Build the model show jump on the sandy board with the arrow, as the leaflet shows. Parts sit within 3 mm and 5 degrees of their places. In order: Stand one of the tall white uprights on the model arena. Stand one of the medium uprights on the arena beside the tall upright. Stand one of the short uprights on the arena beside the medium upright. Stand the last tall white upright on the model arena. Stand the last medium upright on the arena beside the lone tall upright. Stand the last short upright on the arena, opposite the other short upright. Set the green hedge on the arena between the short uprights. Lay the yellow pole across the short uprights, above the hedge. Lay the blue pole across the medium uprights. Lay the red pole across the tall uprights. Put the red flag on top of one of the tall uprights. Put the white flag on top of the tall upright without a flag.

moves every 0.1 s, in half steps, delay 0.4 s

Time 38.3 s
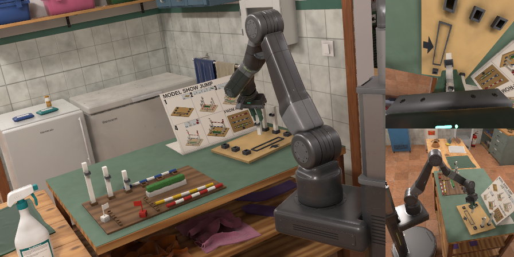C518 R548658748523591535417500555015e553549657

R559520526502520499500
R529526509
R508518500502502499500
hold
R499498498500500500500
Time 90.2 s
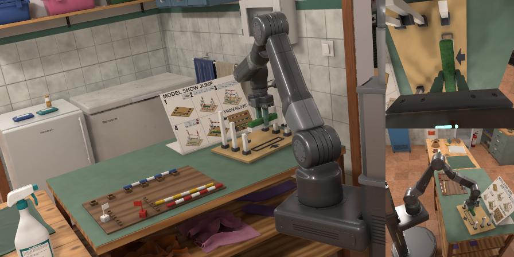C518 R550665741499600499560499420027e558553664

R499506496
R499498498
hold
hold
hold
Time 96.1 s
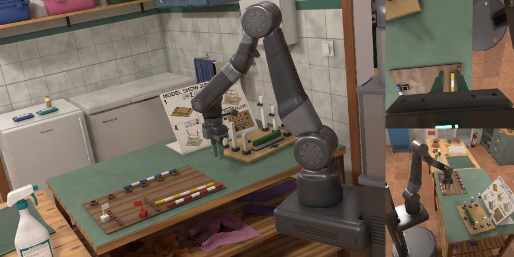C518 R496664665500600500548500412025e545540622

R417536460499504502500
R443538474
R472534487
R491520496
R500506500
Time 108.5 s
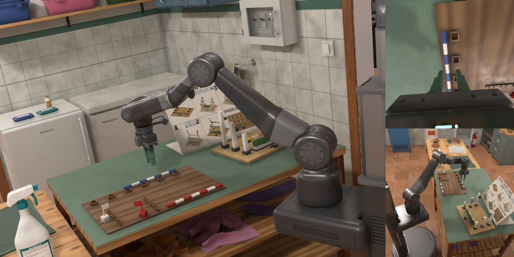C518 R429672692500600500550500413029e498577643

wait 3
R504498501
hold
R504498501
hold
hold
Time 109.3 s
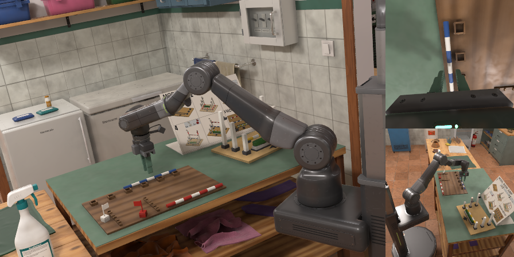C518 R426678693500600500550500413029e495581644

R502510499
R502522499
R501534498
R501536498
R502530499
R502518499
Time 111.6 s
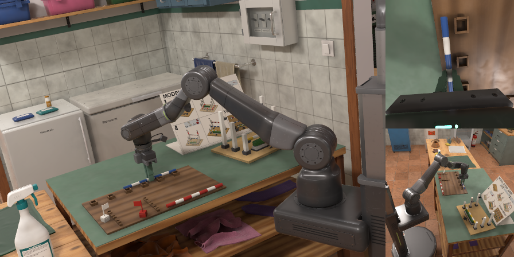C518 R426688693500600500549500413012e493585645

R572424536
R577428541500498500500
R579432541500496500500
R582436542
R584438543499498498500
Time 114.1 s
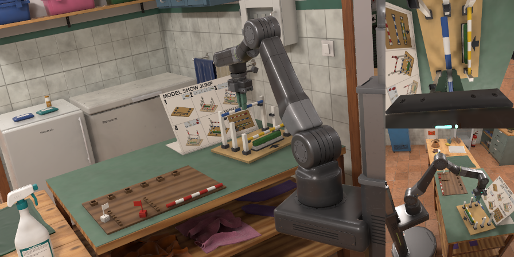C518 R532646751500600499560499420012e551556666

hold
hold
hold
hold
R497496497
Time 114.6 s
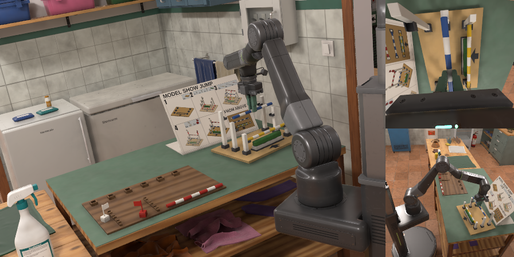C518 R541651756500600499561499421012e554558671

R496496495
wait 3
R501506498502500499500
R503516495502502499500
R501520496502502499500
R501522498
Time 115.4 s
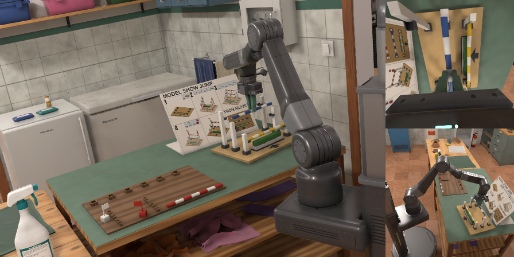C518 R540651756500600499561499421012e554558671

R499530498
R501536498
R501534498
R501526496
R499512496
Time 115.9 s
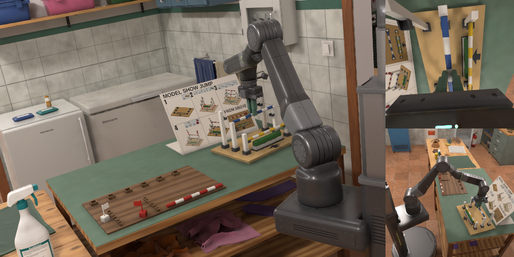C518 R541656756500600500560500420012e553559671

hold
hold
R501498498500500500514
hold
hold
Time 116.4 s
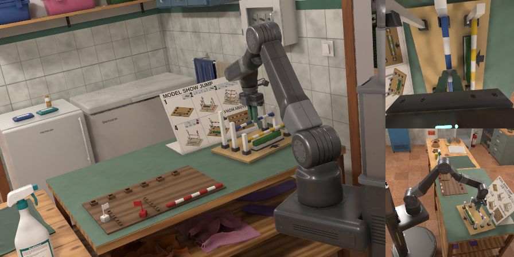C518 R541663755500600500560500420012e552561674

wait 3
R499482498
R499466490
R493464460
R486476427500502500503
R477490407
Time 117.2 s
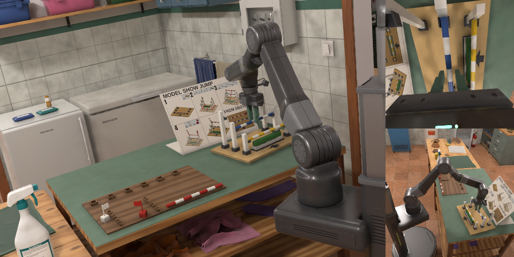C518 R541663756500600500560500420026e552561674

R468502399500502500500
R462508398500502500500
R456506400500504500500
R452504401
R451504403500502500500
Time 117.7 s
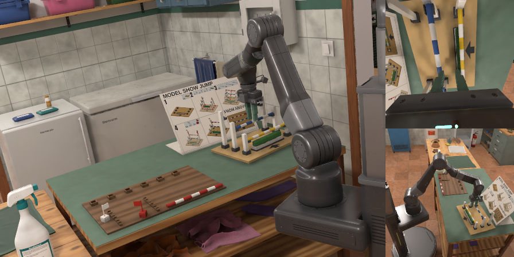C518 R538657743500600500560500420026e553553663

R450506406500502500500
R448506406498504501500
R445504405
R444504407501502502500
R444504407501502502500
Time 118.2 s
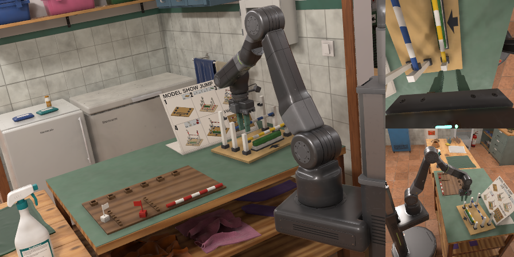C518 R526659716501600501558500418029e551545646

R446504407498504501500
R444504407
R442506410498502501500
R441508412501502502500
R441510412501504502500
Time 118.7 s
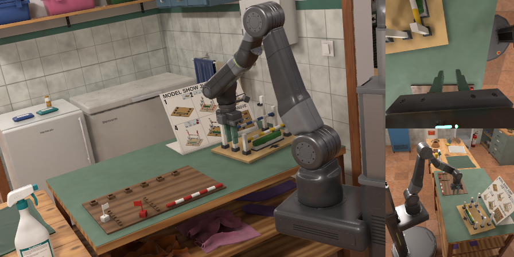C518 R511661691500600501555501417029e549541632

R439512413
R436516416498502501500
R433522421498502501500
R428528426498502501500
R429538436498502501500
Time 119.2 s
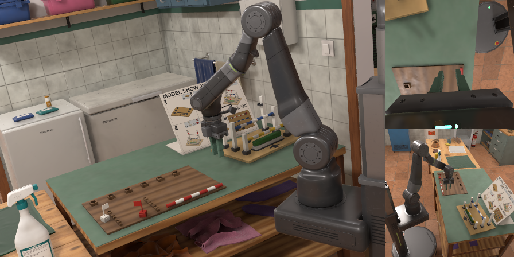C518 R496663667500600501553501415029e546540622

R434548449499502502500
R457548470499502502500
R480540487
R495522497
hold
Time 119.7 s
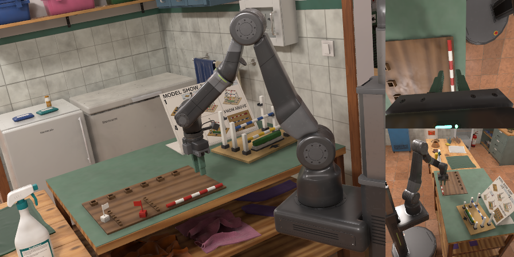C518 R478670646501600501551500414029e534544617

hold
hold
hold
hold
R502500501
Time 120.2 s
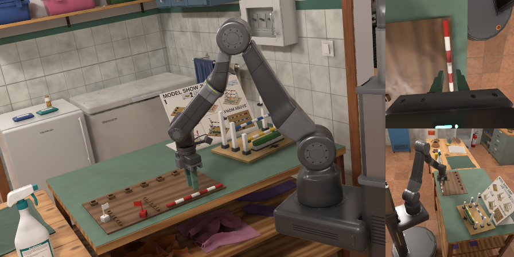C518 R472678642500600500550500414029e525548616

R503500503
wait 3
R504510499
R504522499
R504532499500502500500
R504536499
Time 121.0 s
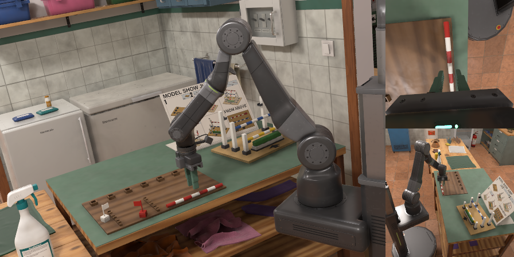C518 R472679642500600500550500414029e525548616

R502530499
R502520501
hold
R502502499
hold
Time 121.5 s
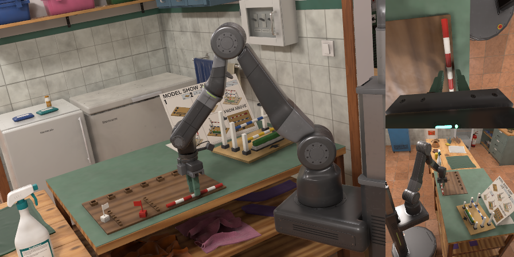C518 R472686642500600500550500413029e520551617

R502498499500500500472
hold
hold
hold
hold
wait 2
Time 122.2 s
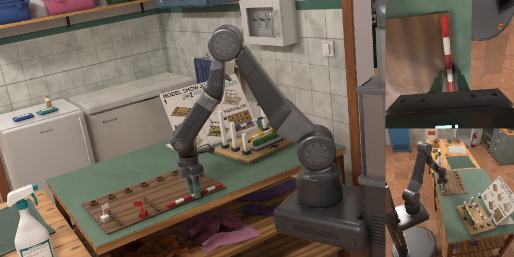C518 R472688642500600500550500413029e518552617

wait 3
R502482499
R503462503
R512444522
R525436545500498500500
R532432566
R537434575500498500500
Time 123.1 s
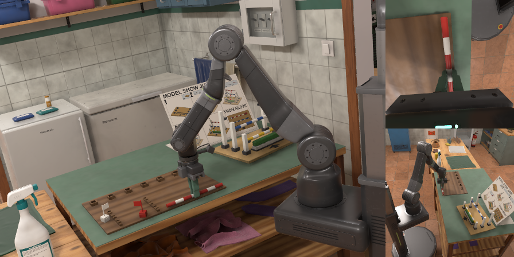C518 R472687642500600500550500413012e519552617

R540438580
R541442582502496499500
R540446585
R542450586
R543456588500498500500
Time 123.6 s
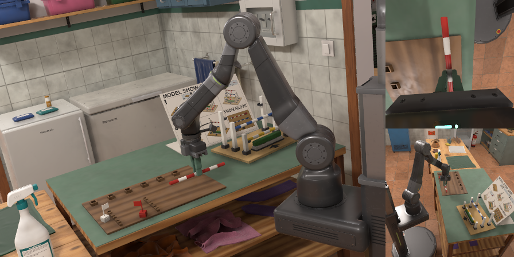C518 R478670655500600499551500414012e533545621

R543460590499496498500
R544466592
R544472594502498499500
R547480595502496499500
R547486595
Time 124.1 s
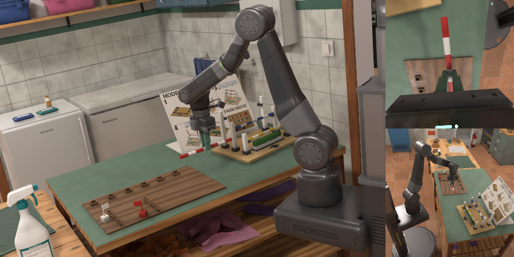C518 R489656678499600500553500415012e543542627

R547490595500498500500
R547492595
R547490595502496499500
R547486595
R546482593502498499500
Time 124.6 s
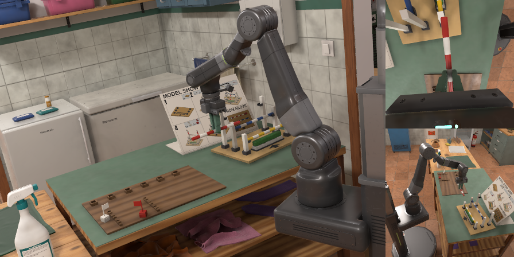C518 R500649704500600499555499417012e545544638

R546480593500498500500
R544478594500496500500
R544474594
R545472591502498499500
R545470589502498499500
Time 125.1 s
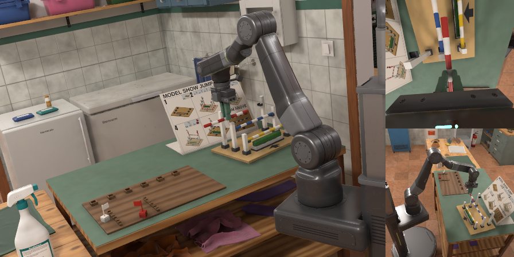C518 R512646730500600500557500418012e545550653

R543474588502496499500
R539482583
R528504557
R514520527
R504516507
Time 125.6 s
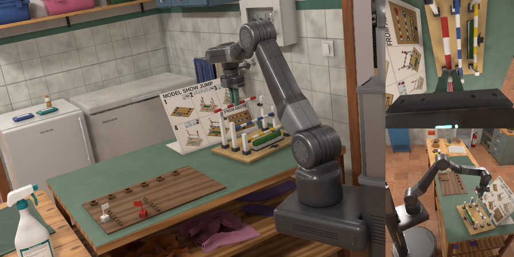C518 R524640756500600499560499420012e547559669

hold
R501500496
hold
R499500496
R499506496
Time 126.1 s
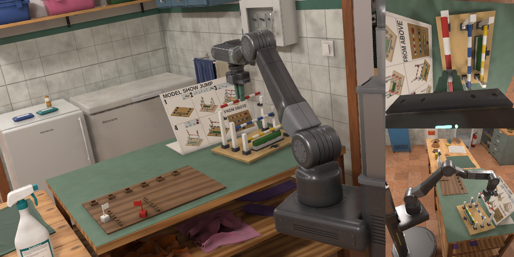C518 R530641770500600500561500421012e548568680

R501514496
R501518496
R501522496
R501530496
R501536496
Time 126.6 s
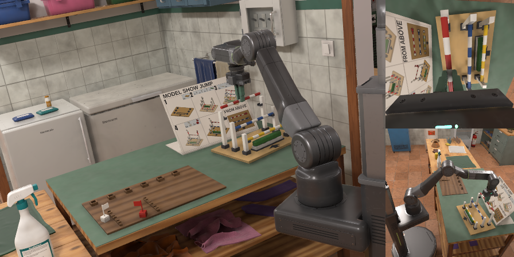C518 R530642770500600500561500421012e548568680

R499532498
R499524498
R499512498
hold
hold
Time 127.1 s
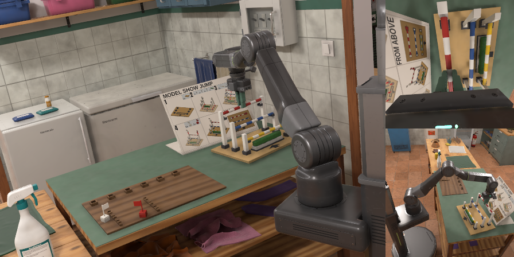C518 R530650770500600500561500421012e547569681

R501500496500500500514
hold
hold
hold
hold
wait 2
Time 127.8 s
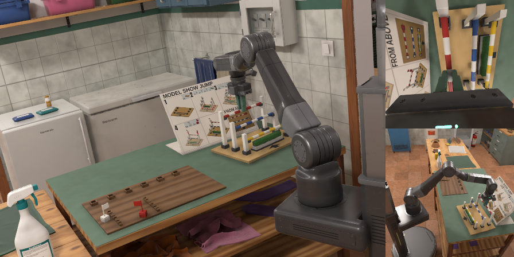C518 R530653770500600500561500421012e547570682

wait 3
R499496496
hold
hold
R501498496
hold
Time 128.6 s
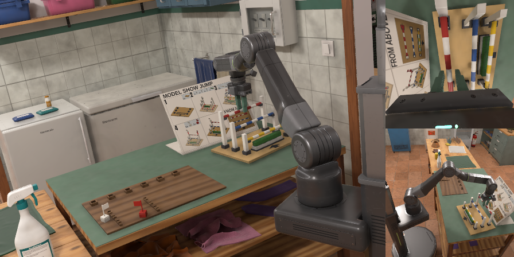C518 R530653769500600500561500420026e547570682

R501494498
R499480498
R497466490501500502503
R487462460501504502500
R478468427499508502505
R470480405499512502500
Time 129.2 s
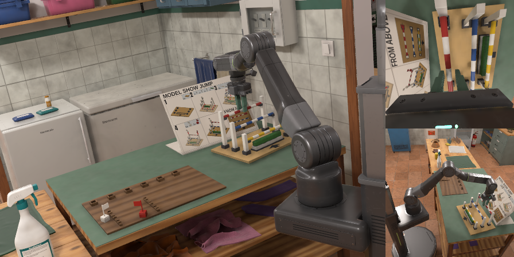C518 R530653769500600500561500421026e547569681

R468492397499514502500
R465498395498514501500
R463498394499512502505
R461498395499512502500
R459498395497514503500
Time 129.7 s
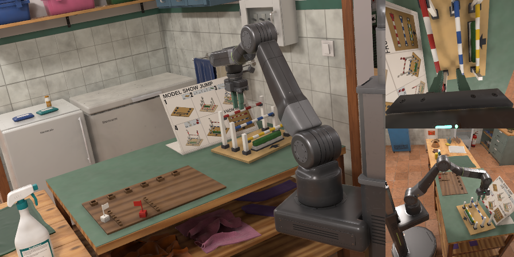C518 R525646753498600499555501417031e548559670

R456500398497514503500
R454498400499514502500
R454498400499512502500
R452498401499512504503
R450498402499514504500
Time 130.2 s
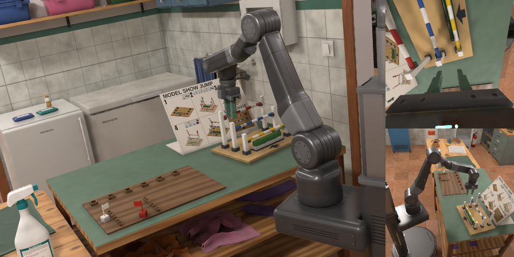C518 R515646726496600498544500410036e549548651

R447498403497514503500
R445498405497514503500
R444498407499514504500
R442500408499512504500
R438502409499512502500
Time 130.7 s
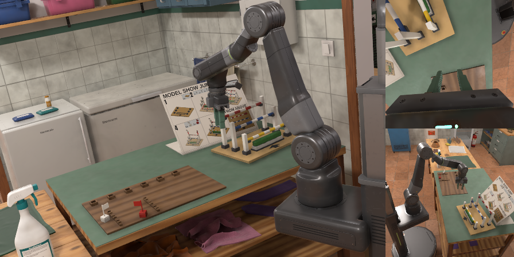C518 R503646702493600499534501406036e550541634

R437504412499514504500
R435508412499514504500
R433510414497514505500
R432514417497512505500
R430516419499512504500
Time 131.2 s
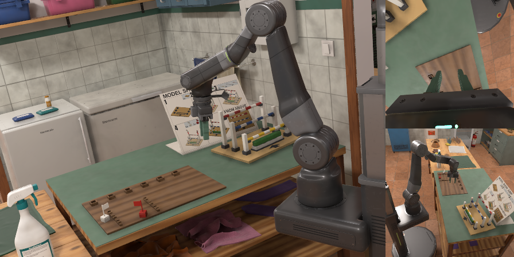C518 R486646674491600499520501402039e550539623

R429518422499512504500
R428522424499514502500
R426524427499514504500
R424528427499512504500
R425530429499512504500
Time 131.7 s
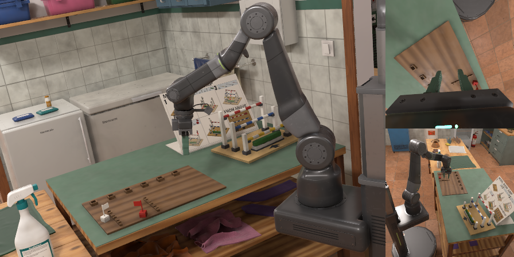C518 R467650651487599500508501400039e544540617

R425532431499512504500
R426534433501512504500
R427538439501512504500
R435544445499510502500
R455542465499506502500
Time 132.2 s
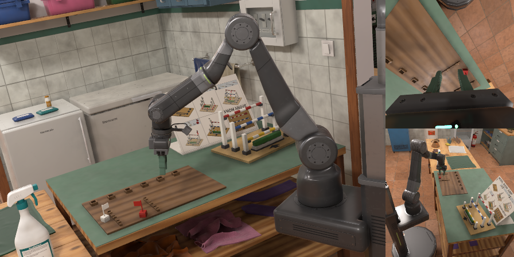C518 R447657631485599501495500400039e530545611

R475534484
R493518496
hold
hold
hold
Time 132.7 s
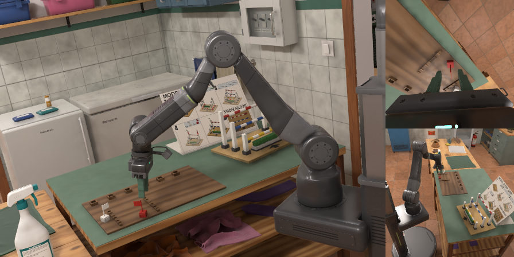C518 R430669617483599503487501401039e514554604

hold
hold
hold
R505498503
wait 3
R499514502
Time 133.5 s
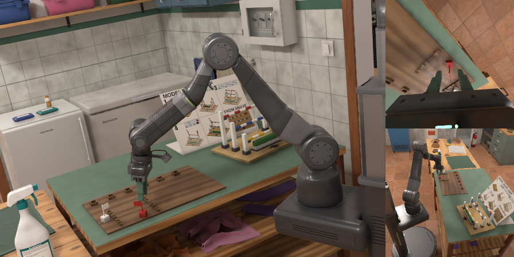C518 R430670617483598503487500401039e512556604

R497534503500502500500
R492556502
R490566503
R492558502
R497542503
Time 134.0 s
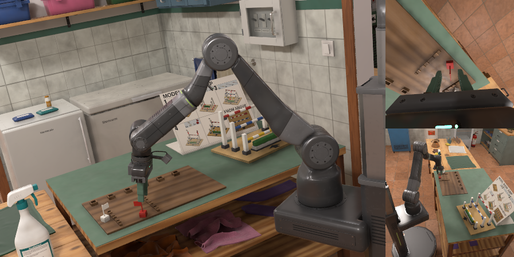C518 R430673618483598503487500401039e512556604

R500520500499500502500
R502506499
hold
R502498501500500500462
hold
